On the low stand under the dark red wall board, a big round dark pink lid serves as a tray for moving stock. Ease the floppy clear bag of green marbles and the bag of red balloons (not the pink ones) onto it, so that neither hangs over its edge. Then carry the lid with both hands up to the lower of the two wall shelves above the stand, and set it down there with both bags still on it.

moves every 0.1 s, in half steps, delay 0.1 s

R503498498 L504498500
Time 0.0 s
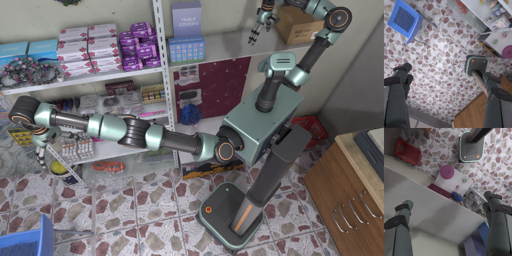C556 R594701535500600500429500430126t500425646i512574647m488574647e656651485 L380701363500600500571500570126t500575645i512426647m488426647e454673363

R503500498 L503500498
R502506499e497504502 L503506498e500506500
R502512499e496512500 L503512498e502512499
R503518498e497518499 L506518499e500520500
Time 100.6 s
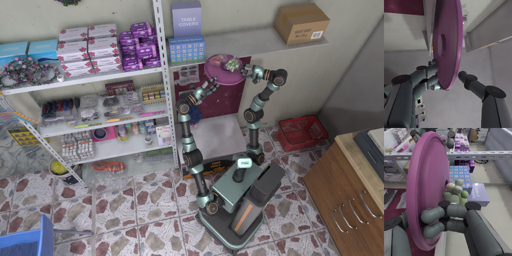C556 R568741515408508539490400498000t500461640i512478598m488477597e601812489 L536748498579470553479405478036t500527645i512474646m488474646e503829422

hold
hold
hold
hold
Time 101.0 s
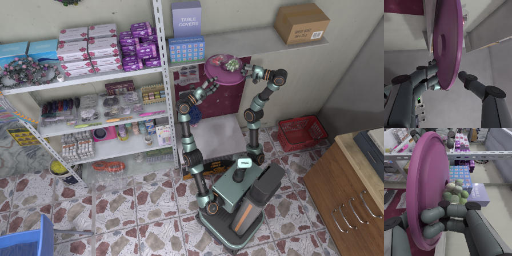C556 R568741515408508539490400498000t500461640i512478598m488477597e601812489 L536748498579470553479405478036t500527645i512474646m488474646e503829422

hold
hold
hold
hold
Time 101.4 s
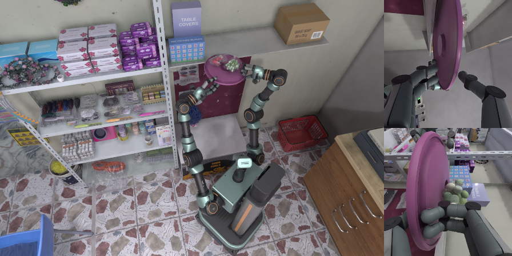C556 R568741515408508539490400498000t500461640i512478598m488477597e601812489 L536748498579470553479405478036t500527645i512474646m488474646e503829422

hold
hold
hold
hold
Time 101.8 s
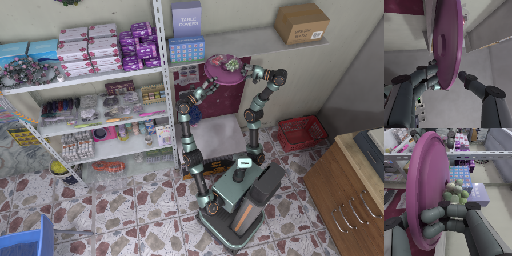C556 R568741515408508539490400498000t500461640i512478598m488477597e601812489 L536748498579470553479405478036t500527645i512474646m488474646e503829422

hold
hold
hold
hold
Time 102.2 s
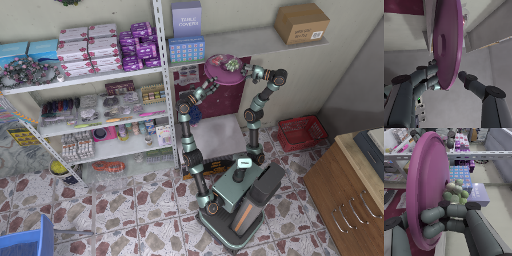C556 R568741515408508539490400498000t500461640i512478598m488477597e601812489 L536748498579470553479405478036t500527645i512474646m488474646e503829422

hold
R506498510500504500500
R510502524500508500500
R513500532501512502500
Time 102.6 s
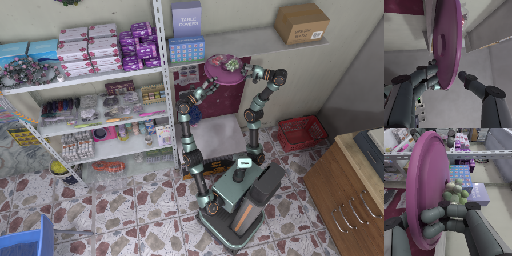C556 R568741516409509540490401499000t500461640i512478598m488477597e602812489 L536748498579470553479405478036t500527645i512474646m488474646e503829422

R515498536499516503500 L499500494
R515494536499518503500 L482508483
R514492534498520501500 L465518472
R510492536497522499500 L453526468
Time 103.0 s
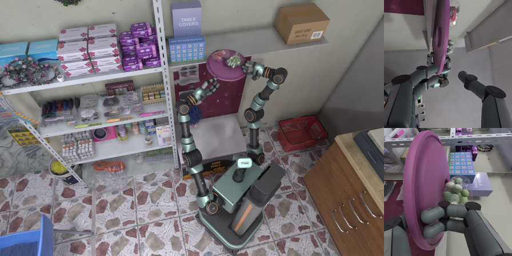C556 R572742525414509550490400500000t500461640i512478598m488477597e602813490 L535749497579470553479405478036t500527645i512474646m488474646e501832423

R510492540496524500500 L452528464
R514492543496524500500 L459526467
R515492545497524502500 L466520471
R514492546497524502500 L482510483
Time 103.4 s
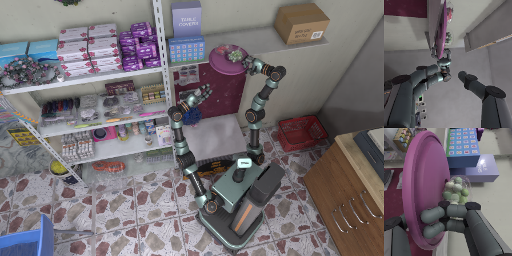C556 R574741535424512563489401506000t500461640i512478598m488477597e604811487 L525755491579470553478405478036t500527645i512474646m488474646e492843426

R510492543496522500500 L495502491
R510492532496518500500
R508494521498514501500
R503496510 L501498497
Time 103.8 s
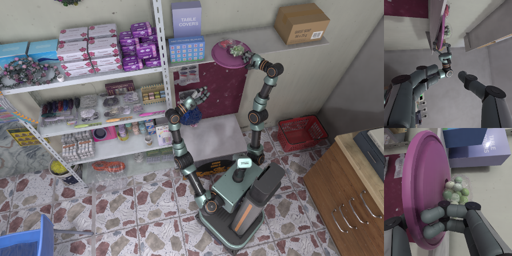C556 R577740545434515574490401511000t500461640i512478598m488477597e607808482 L522757489579470553478405478036t500527645i512474646m488474646e490846426

hold
R502496499
hold
hold
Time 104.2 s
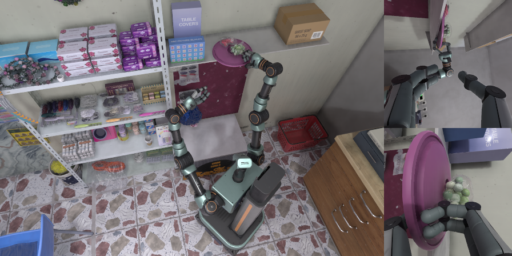C556 R577740546437515576490401512000t500462640i512478598m488477597e607807481 L522757489579470553479405478036t500527645i512474646m488474646e490846426

hold
Rt500498500m500502500
Rt500495501m500503501
Rt500494504m500503501
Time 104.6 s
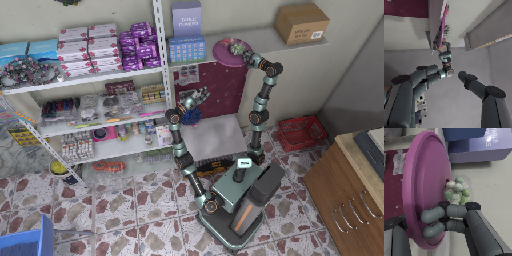C556 R577740546437515576490401512000t500462640i512478598m488478597e607807481 L522757489579470553479405478036t500527645i512474646m488474646e490846426

Rt500493505i500499499
R499498498500500500500t500491504m500499500
Rt500488502i500499498
Rt500486501i500498498
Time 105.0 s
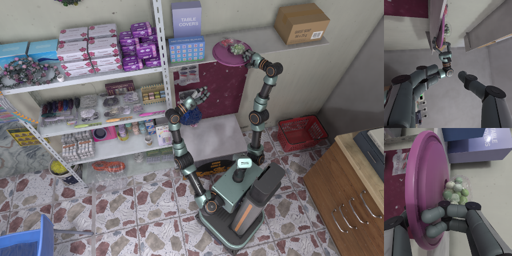C556 R577740546437515576491401512010t500452645i512479597m488480598e608807481 L522757489579470553479405478036t500527645i512474646m488474646e490846426

Rt500487500
hold
Ri500499500
Ri500499501
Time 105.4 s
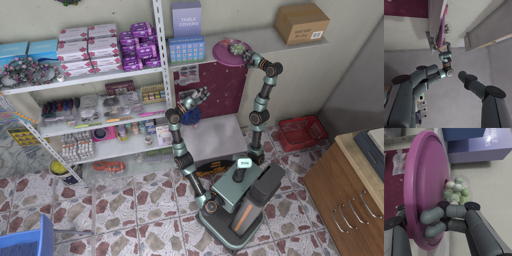C556 R577740546437515576491401512024t500437645i512478597m488479598e608807481 L522757489579470553479405478036t500527645i512474646m488474646e490846426

Ri500500501
Ri500500502
Ri500501502e494502509
Re487504517 L501496497
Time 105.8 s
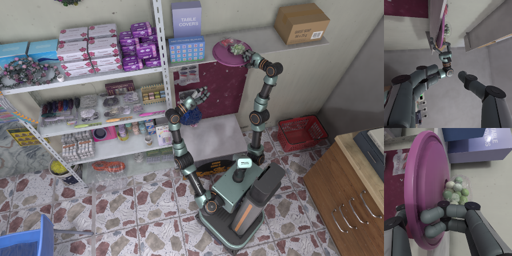C556 R577740546437515576491401512025t500436645i512478597m488479598e608807481 L522757489579470553479405478036t500527645i512474646m488474646e490846426

R499500498i500501501e481506526 L501492497
Ri500501500e475506532 L501486497e499484498
Ri500500498e475504536 L500480496e499480498
Ri500499497m500498499e475502536 L500480496e500480500
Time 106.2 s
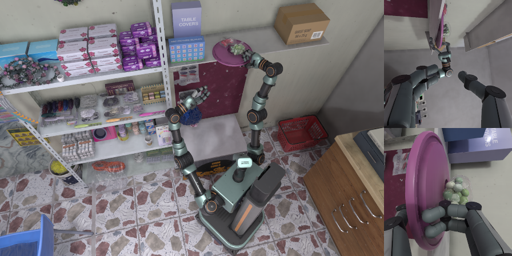C556 R577740546437515576491401512026t500436645i512479599m488479598e604808485 L522755489579470553479405478036t500527645i512474646m488474646e490844426

R502498499i500499499e479502531 L501482497e498482501
Rm500497499e484500524 L501484497e500484500
R501498497m500497499 L501488497e498488501
L501494497
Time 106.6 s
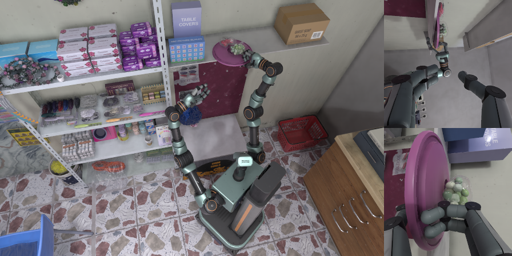C556 R577740546437515576491401512025t500436645i512479597m488478597e600808491 L522751489579470553479405478036t500527645i512474646m488474646e490840426

hold
Rm500499499
Rm500501500
hold
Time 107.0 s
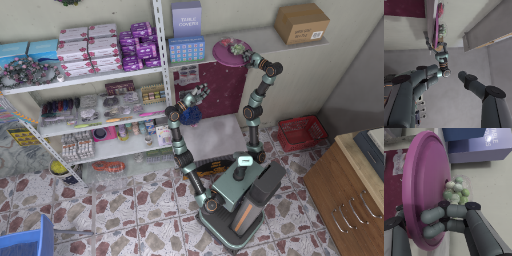C556 R577740546437515576491401512025t500436645i512479597m488477597e599808492 L522751489579470553479405478036t500527645i512474646m488474646e490840426

Rm500502501
hold
hold
R492494507503500501500i500499500m500499500
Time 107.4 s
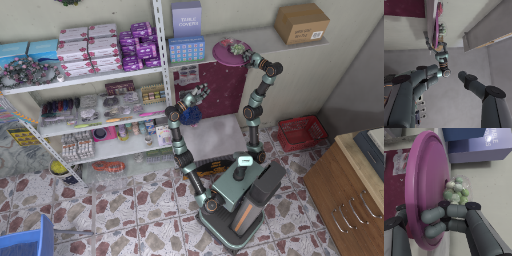C556 R577740546437515576491401512026t500436645i512479597m488479598e599808492 L522751489579470553479405478036t500527645i512474646m488474646e490840426

R484490517504500502500i500498501
R478492522
R474496527i500499503
R473496528t500500501i500500503
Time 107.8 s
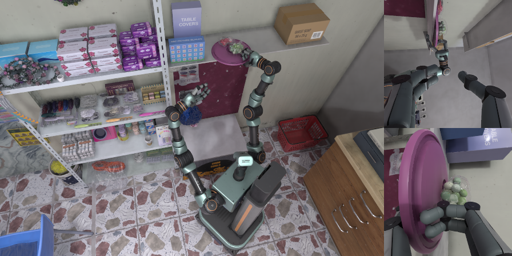C556 R575739550437514576492401511025t500435645i512478597m488479598e599808492 L522751489579470553479405478036t500527645i512474646m488474646e490840426

R474496527501500502500i500501503
R476498526t500501502i500502503
R480498521t500502501i500503502
R489496509t500503501i500502501
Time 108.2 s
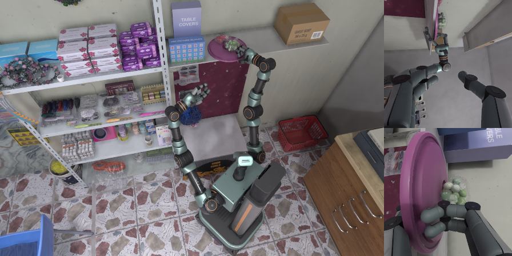C556 R569739557436513576492401510026t500435646i512478599m488478598e600807491 L522751489579470553479405478036t500527645i512474646m488474646e490840426

Rt500501499i500499498
Rt500500498
Rt500500497
hold
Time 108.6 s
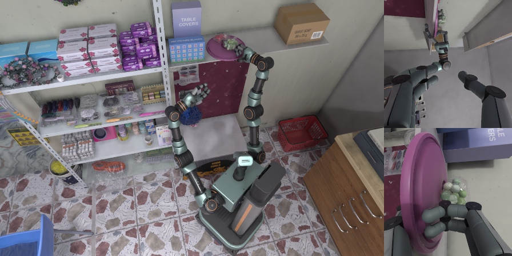C556 R567739558436513576492401510026t500436645i512479598m488478598e600807490 L522751489579470553479405478036t500527645i512474646m488474646e490840426

hold
Rt500499501
Rt500497502
Rt500499503i500502505m500501505 Lt500501500i500498500m500498500
Rt500513501i500543544m500543544 Lt500510500i500490500m500490500
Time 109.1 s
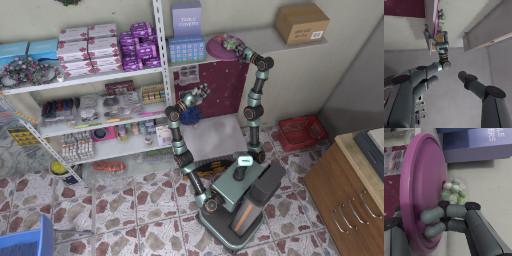C556 R567739558437513576492401510026t500434644i512478597m488478598e600807490 L522751489579470553479405478036t500527645i512474646m488474646e490840426

R500496496t500505500i500575550m500574549 Lt500518500i500482500m500482500
R507496489t500495500i500584536m500585536 Lt500524500i500476500m500476500
R520496471t500483500i500563508m500583501 Lt500525500i500473500m500473500
R532498457m500544493 Lt500527500i500477500m500477500
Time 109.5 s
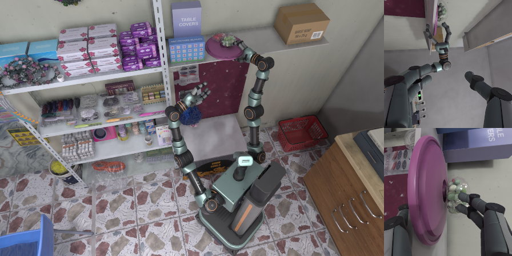C556 R568739557437513576492401510085t500438646i512541649m488540649e600806490 L522751489579470553479405478069t500544646i512458647m488458647e490840426

R542496449i500514497m500512497 Lt500523500i500481501m500481501
R544496445i500505499m500495503 Li500489500m500489500
R543496444m500493504 Li500491499m500491499
R545496440m500495502
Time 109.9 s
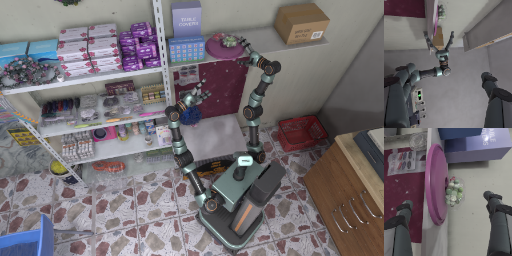C556 R576738548437513576493401510126t500425646i512574647m488579645e600808491 L522751489579470553479405478126t500574646i512431647m488431648e490840426

R549496438
R544498445
R534498456
R519498474
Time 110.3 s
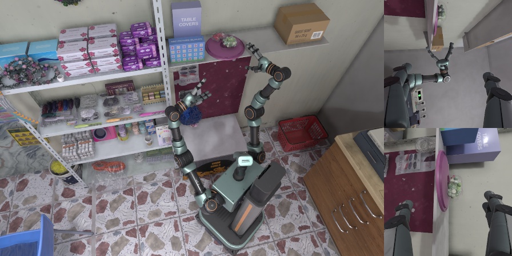C556 R587738535437512576493401510126t500425646i512574647m488574647e602806490 L522751489579470553479405478126t500575646i512426646m488427647e490840426

hold
hold
hold
hold
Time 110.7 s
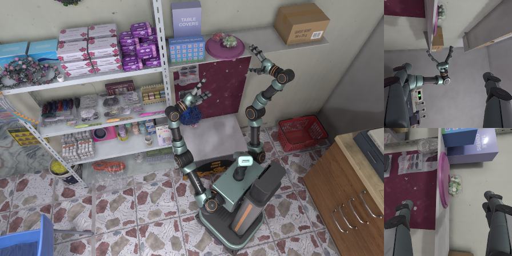C556 R589738533436513576492401510126t500425646i512574647m488574647e603806489 L522751489579470553479405478126t500575646i512426646m488427647e490840426

R500494496 L501496497
R500488496e498490501 L501488497e500488500
R500478496e498482504 L501478495e500478500
R501470497e498472504 L501470495e498470501
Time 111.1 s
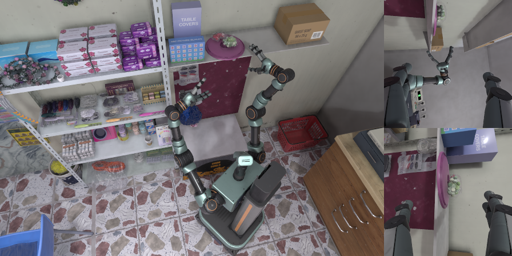C556 R589736532436513576492401510126t500425646i512574647m488574647e603805489 L522749489579470553479405478126t500575646i512426646m488427647e490839426

R501462497e499464503 L500462496e499462498
R501454497e502458496 L501454497e501452497
R500448496e505454490 L501450497e503448493
R501450495e505456492 L500452496e501450495
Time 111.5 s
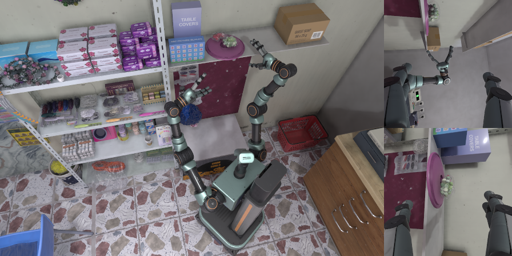C556 R589728533436513576492401511126t500425646i512574647m488574647e603797488 L522740489579470553479405478126t500575646i512426646m488427647e490830426

R501456495e500460500 L500458496e499458498
R499460498e498462504 L501460497e500460500
R499462498e496464505 L501462497e498462501
R500458496e499462503 L500460496e500460500
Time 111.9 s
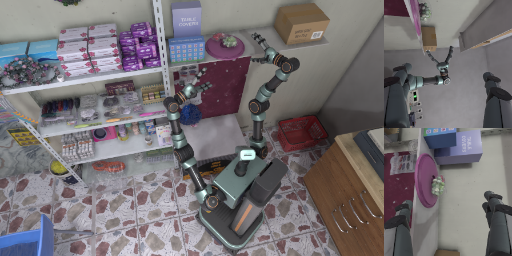C556 R589718533437513576492401510126t500425646i512574647m488574647e604787487 L522731489579470553479405478126t500575646i512426646m488427647e490820425

R501458495e499462503 L500460496e500460500
R501460495e498464504 L501462495e498462501
R501458497e498462501 L501460497e500460500
R499458498e499462503 L501458497e500458500
